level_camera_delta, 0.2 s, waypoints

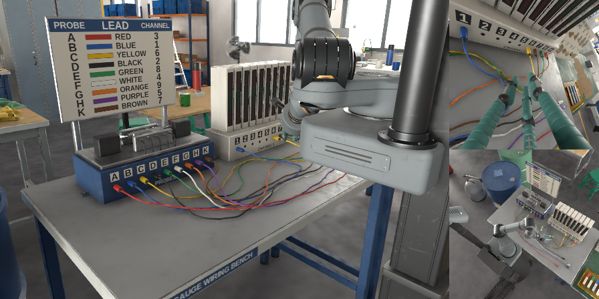R 234 370 1201, 4 59 80, 3 -81 59, 27. Base. Camera 480, 0 33 94, 100 0 0

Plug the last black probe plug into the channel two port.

R545504507500523500500
